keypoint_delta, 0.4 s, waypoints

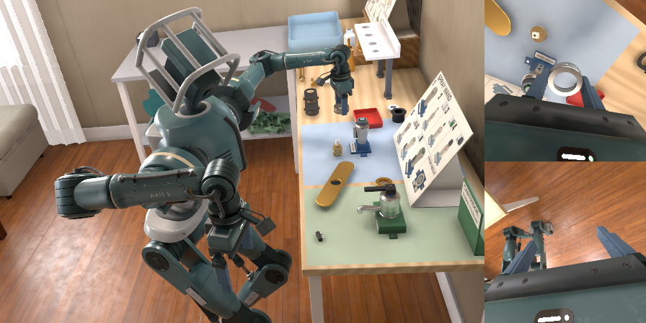R -104 696 678, 0 100 0, -34 0 -94, 110. L 254 870 1586, 0 100 1, -15 -1 99, 55. Base. Camera 1023, -7 55 83, 99 13 0

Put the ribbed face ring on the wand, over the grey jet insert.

L523487477461502466537500533 B500500500
